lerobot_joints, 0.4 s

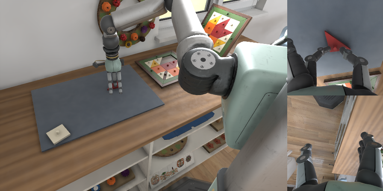R joints 144 31 -115 119 -73 42 113, 424 -138 247, -1 -1 -100, 47 88 -1, 126, tips 0 -75 145, 23 74 147, 0 74 147, -23 74 147. L joints 111 14 103 106 68 14 -7, 321 610 39, 1 -1 -100, 92 39 0, 23, tips 0 21 145, 23 -102 129, 0 -19 147, -23 -100 132. Torso joints 674. Base. Camera -406 294 646, 73 16 -67, 24 -97 3
{"right_j1.pos": 143.8, "right_j2.pos": 31.0, "right_j3.pos": -115.3, "right_j4.pos": 119.3, "right_j5.pos": -72.6, "right_j6.pos": 42.0, "right_j7.pos": 112.6, "right_grip.pos": 100, "right_thumb_x.pos": 0.0, "right_thumb_y.pos": -75.3, "right_thumb_z.pos": 145.1, "right_index_x.pos": 23.0, "right_index_y.pos": 73.7, "right_index_z.pos": 146.7, "right_middle_x.pos": 0.0, "right_middle_y.pos": 73.7, "right_middle_z.pos": 146.7, "right_ring_x.pos": -23.0, "right_ring_y.pos": 73.7, "right_ring_z.pos": 146.7, "left_j1.pos": 110.8, "left_j2.pos": 14.4, "left_j3.pos": 103.2, "left_j4.pos": 105.8, "left_j5.pos": 67.6, "left_j6.pos": 14.2, "left_j7.pos": -7.5, "left_grip.pos": 18, "left_thumb_x.pos": 0.0, "left_thumb_y.pos": 20.9, "left_thumb_z.pos": 144.6, "left_index_x.pos": 23.0, "left_index_y.pos": -102.4, "left_index_z.pos": 129.3, "left_middle_x.pos": 0.0, "left_middle_y.pos": -19.4, "left_middle_z.pos": 146.6, "left_ring_x.pos": -23.0, "left_ring_y.pos": -99.9, "left_ring_z.pos": 131.6, "t1.pos": 673.9, "forward.pos": 0.0, "left.pos": 0.0, "turn_left.pos": 0.0}

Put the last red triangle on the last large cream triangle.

{"right_j1.pos": 143.8, "right_j2.pos": 30.9, "right_j3.pos": -115.3, "right_j4.pos": 119.3, "right_j5.pos": -72.6, "right_j6.pos": 42.0, "right_j7.pos": 112.6, "right_grip.pos": 100, "right_thumb_x.pos": 0.0, "right_thumb_y.pos": -75.3, "right_thumb_z.pos": 145.1, "right_index_x.pos": 23.0, "right_index_y.pos": 73.6, "right_index_z.pos": 146.8, "right_middle_x.pos": 0.0, "right_middle_y.pos": 73.6, "right_middle_z.pos": 146.7, "right_ring_x.pos": -23.0, "right_ring_y.pos": 73.6, "right_ring_z.pos": 146.8, "left_j1.pos": 110.1, "left_j2.pos": 14.7, "left_j3.pos": 104.0, "left_j4.pos": 105.4, "left_j5.pos": 67.2, "left_j6.pos": 13.5, "left_j7.pos": -7.3, "left_grip.pos": 10, "left_thumb_x.pos": 0.0, "left_thumb_y.pos": 16.9, "left_thumb_z.pos": 144.6, "left_index_x.pos": 23.0, "left_index_y.pos": -101.6, "left_index_z.pos": 129.5, "left_middle_x.pos": 0.0, "left_middle_y.pos": -14.3, "left_middle_z.pos": 146.6, "left_ring_x.pos": -23.0, "left_ring_y.pos": -103.0, "left_ring_z.pos": 128.5, "t1.pos": 673.9, "forward.pos": 0.0, "left.pos": 0.0, "turn_left.pos": 0.0}
